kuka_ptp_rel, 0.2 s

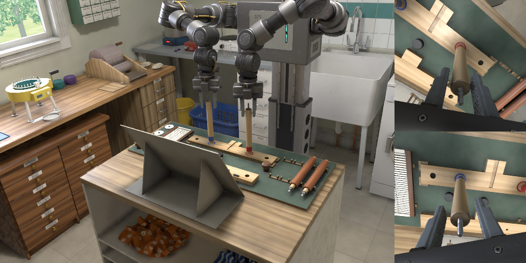R joints 103 12 -109 99 -72 10 155, 512 -96 212, 0 0 -100, -36 93 0, 43. L joints 116 6 -131 102 -48 18 -152, 509 95 212, 0 0 -100, -42 91 0, 32. Torso joints 880. Base. Camera 1664 754 826, -69 -56 -46, -59 80 -8

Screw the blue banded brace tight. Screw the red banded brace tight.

R: PTP_REL {A1 0.01, A2 0.02, A3 0.01, A4 0.05, A5 0.00, A6 -0.02, A7 0.03}
R: GRIP(51.9)
L: GRIP(51.7)
